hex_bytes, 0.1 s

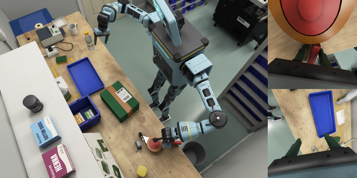R -287 1118 1042, -26 94 -24, -83 -34 -44, 80. L 213 1380 323, 15 99 -1, 9 -1 100, 43. Base. Camera 1398, -2 87 49, 100 2 0

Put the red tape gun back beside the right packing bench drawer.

80080080080080080046B800800800800800800E6B800800800
